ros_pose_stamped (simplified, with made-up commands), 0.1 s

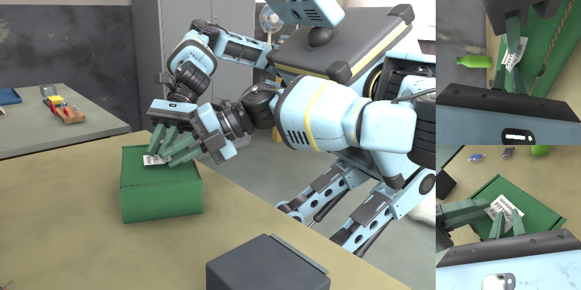R 651 122 867, 56 58 -59, 73 -68 3, 17. L 634 178 872, 85 -23 -48, -48 6 -88, 13. Base. Camera 766 787 1143, -33 -87 -37, -93 36 0
right_pose: {position: {x: 0.6511, y: 0.1224, z: 0.8669}, orientation: {x: -0.814, y: -0.361, z: -0.421, w: 0.171}}
right_gripper: {position: 0.0169}
left_pose: {position: {x: 0.6344, y: 0.1776, z: 0.8719}, orientation: {x: -0.544, y: 0.666, z: -0.415, w: 0.298}}
left_gripper: {position: 0.0134}
base: {forward: 0.0000, left: 0.0000, turn_left: 0.000}

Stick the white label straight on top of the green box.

right_pose: {position: {x: 0.6521, y: 0.1221, z: 0.8621}, orientation: {x: -0.817, y: -0.363, z: -0.415, w: 0.167}}
left_pose: {position: {x: 0.6209, y: 0.1839, z: 0.8770}, orientation: {x: -0.546, y: 0.668, z: -0.412, w: 0.292}}
left_gripper: {position: 0.0140}
base: {forward: -0.0001, left: 0.0000, turn_left: 0.000}
